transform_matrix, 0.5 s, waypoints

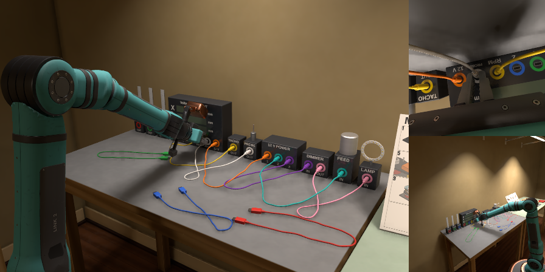R 754 384 43, 79 29 -54, -35 94 0, 11. Camera 23 -783 561, 50 80 -34, 84 -54 -3
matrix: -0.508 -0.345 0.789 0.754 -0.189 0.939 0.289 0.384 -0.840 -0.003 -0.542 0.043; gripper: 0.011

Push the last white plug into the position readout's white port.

matrix: -0.502 -0.344 0.793 0.766 -0.187 0.939 0.289 0.388 -0.844 -0.003 -0.536 0.044; gripper: 0.000
